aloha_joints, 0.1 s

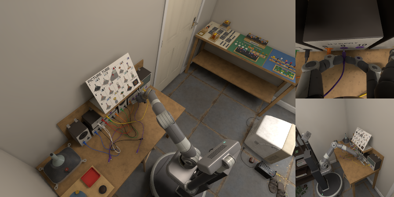R joints -12 41 -43 92 57 47 18, 775 -169 45, 56 5 -83, -7 -99 -11, 4, tips 0 -17 158, 30 126 155, 0 11 160, -30 126 156. Torso joints 532. Camera 117 593 1460, 33 -49 -81, -77 -63 7
[-0.209, 0.707, -0.748, 1.610, 0.988, 0.821, 0.319, 0.03, 0.000, -0.017, 0.158, 0.030, 0.126, 0.155, 0.000, 0.011, 0.160, -0.030, 0.126, 0.156, 0.532]

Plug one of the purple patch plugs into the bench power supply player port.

[-0.208, 0.717, -0.748, 1.594, 0.985, 0.824, 0.328, 0.00, 0.000, 0.005, 0.142, 0.030, 0.126, 0.156, 0.000, -0.023, 0.133, -0.030, 0.126, 0.155, 0.532]
